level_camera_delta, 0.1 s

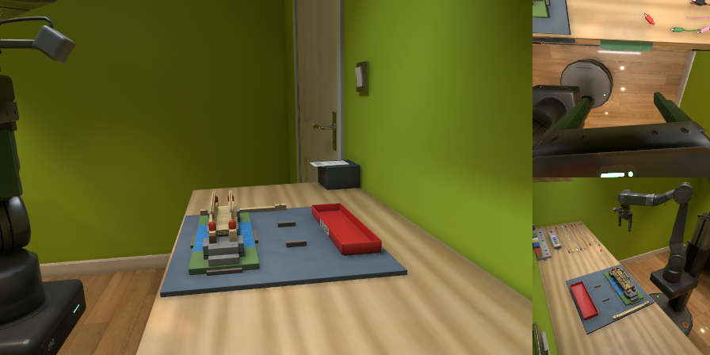R -281 87 365, 0 100 0, 23 0 -97, 110. Base. Camera 1148, -1 21 98, 100 4 0

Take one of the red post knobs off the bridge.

R526507543500477500500 B500500500
